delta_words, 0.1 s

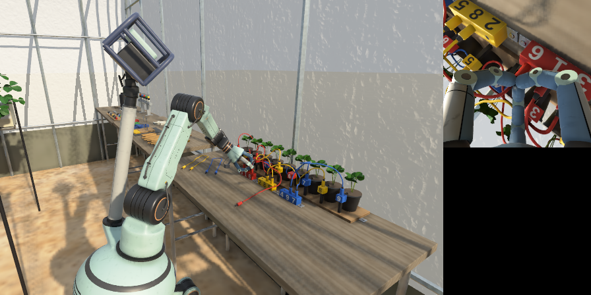R 153 502 1260, 76 64 -9, -13 30 95, 2, tips 0 -11 132, 6 3 129, -8 6 132. Base. Camera 561, 0 30 96, 100 1 0

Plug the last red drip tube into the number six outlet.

R left 4 up 10 near 1 open 22t500490501i511506504m488504500 B500500500
